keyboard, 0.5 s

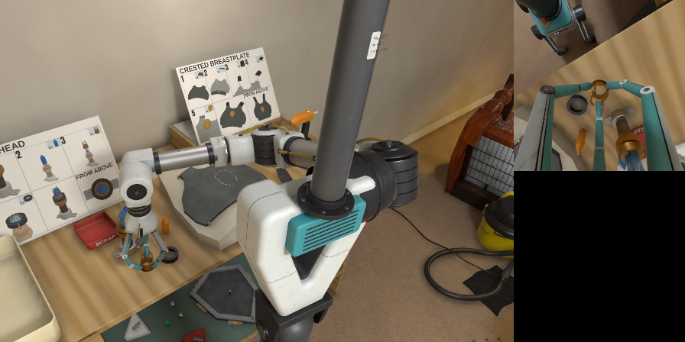R -248 945 802, 0 100 1, -95 0 33, 31, tips 0 -22 199, 19 11 199, -19 11 200. Camera 1800, 4 60 80, 100 -7 0

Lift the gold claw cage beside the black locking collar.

> f24 s1 z2 thumb 0 -8 2 index 8 5 2 middle -10 6 3
